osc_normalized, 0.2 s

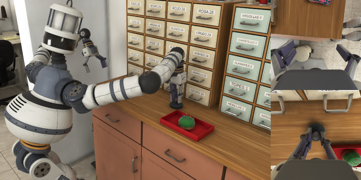R 495 -365 905, 9 -1 -100, -3 -100 1, 24. L 410 196 930, 4 -42 -91, -100 -9 0, 120. Camera -454 -1087 1462, 62 67 -40, 73 -68 0

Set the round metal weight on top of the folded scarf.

[-0.005, 0.022, 0.036, 0.000, 0.000, 0.000, 1.00, 0.000, 0.000, 0.000, 0.000, 0.000, 0.000, -1.00]
